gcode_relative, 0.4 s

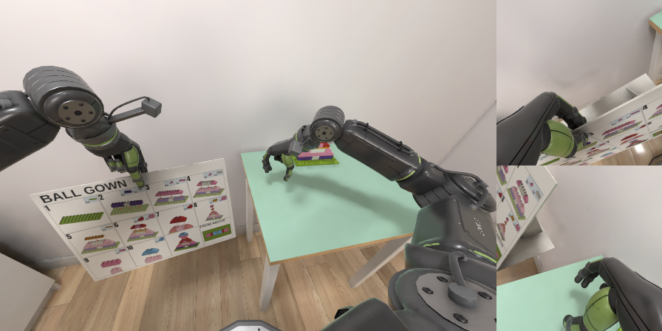R 446 -285 838, -1 0 -100, 91 42 -1, 54, tips 15 13 124, 24 81 125, 6 81 125, -10 41 66, -21 39 60. L 482 93 910, -24 -1 -97, -97 -2 24, 0, tips 14 -40 124, 25 -51 125, 6 -53 125, -10 -43 56, -22 -41 51. Base. Head -23 38. Camera 101 -35 1194, 72 -31 -62, -39 -92 0

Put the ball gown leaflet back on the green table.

T2 G91 G1 X5.2 Y-3.9 Z10.4 A0.1 B0.1 C-0.8 S0.0
T2 M100 (index) 0.6 -1.8 1.3
